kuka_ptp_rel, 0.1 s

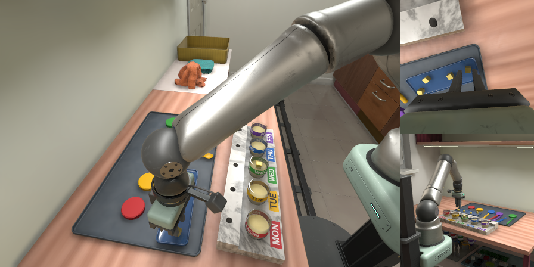R joints -19 49 4 75 -4 56 36, 627 230 50, 0 0 -100, 21 98 0, 24. Torso joints 475. Base. Camera 549 442 491, 10 -77 -63, -99 -13 1

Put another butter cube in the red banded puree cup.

PTP_REL {A1 -0.33, A2 0.34, A3 -0.50, A4 -0.09, A5 0.42, A6 -0.28, A7 1.74}
